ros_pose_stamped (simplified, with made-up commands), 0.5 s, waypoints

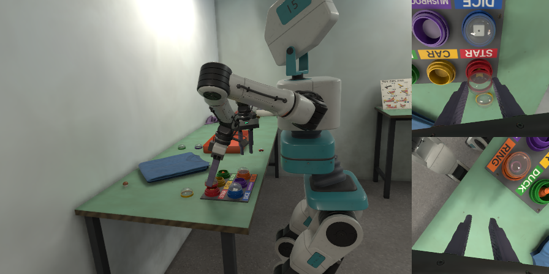R 309 -169 84, 0 0 -100, 88 48 0, 36. L 407 149 65, 34 4 -94, -11 99 0, 51. Base. Camera 104 1090 485, 30 -92 -24, -95 -29 -9
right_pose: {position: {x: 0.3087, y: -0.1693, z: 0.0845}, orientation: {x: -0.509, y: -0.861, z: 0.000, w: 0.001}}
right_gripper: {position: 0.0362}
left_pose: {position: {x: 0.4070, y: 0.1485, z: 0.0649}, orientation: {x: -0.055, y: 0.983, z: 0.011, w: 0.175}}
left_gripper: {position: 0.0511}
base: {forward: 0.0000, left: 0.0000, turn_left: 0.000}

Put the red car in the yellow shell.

right_pose: {position: {x: 0.3032, y: -0.2557, z: 0.0847}, orientation: {x: -0.740, y: -0.672, z: 0.001, w: 0.000}}
left_pose: {position: {x: 0.4069, y: 0.1478, z: 0.0630}, orientation: {x: -0.056, y: 0.983, z: 0.011, w: 0.174}}
left_gripper: {position: 0.0415}
base: {forward: 0.0001, left: 0.0002, turn_left: 0.000}
